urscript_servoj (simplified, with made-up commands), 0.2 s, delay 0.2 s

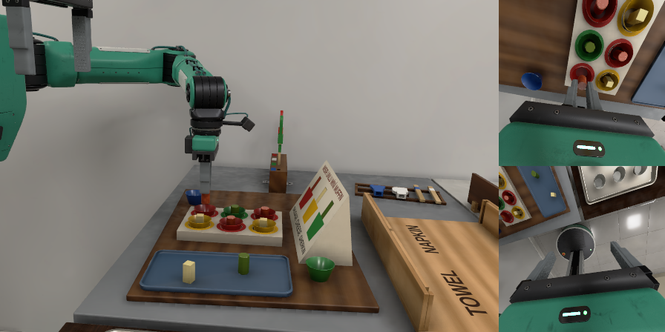R joints 117 44 -84 116 -61 103 -104, 444 -170 366, 0 0 -100, 0 -100 0, 110. L joints 91 48 -97 112 88 -84 74, 537 210 97, 0 0 -100, 17 -99 0, 18. Torso joints 645. Base. Camera 786 -683 386, -16 95 -25, 98 18 4
right: servoj([2.0382, 0.7695, -1.4613, 2.0260, -1.0685, 1.7980, -1.8070])
right: rq_move(0)
left: servoj([1.5812, 0.8338, -1.6875, 1.9502, 1.5338, -1.4630, 1.2847])
left: rq_move(214)
set_torso([0.645])
set_base([0.000, 0.000, 0.0000])

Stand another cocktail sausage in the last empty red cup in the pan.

right: servoj([2.0397, 0.7689, -1.4604, 2.0241, -1.0667, 1.7997, -1.8074])
left: servoj([1.5621, 0.8266, -1.7308, 1.9451, 1.5011, -1.4143, 1.2912])
left: rq_move(219)
set_torso([0.644])
set_base([0.000, 0.000, -0.0002])
